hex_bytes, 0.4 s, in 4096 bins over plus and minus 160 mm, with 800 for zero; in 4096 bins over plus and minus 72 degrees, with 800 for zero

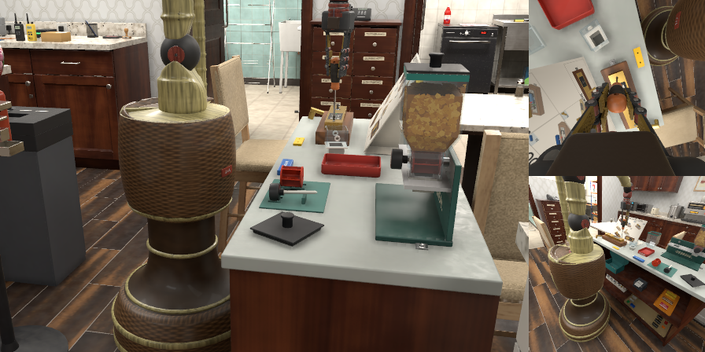R 227 241 1722, 0 100 1, -87 0 49, 31. Base. Camera 1241, 0 33 94, 100 0 0

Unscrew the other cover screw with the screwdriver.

8087DF7FF8067F73DFFF6800800800
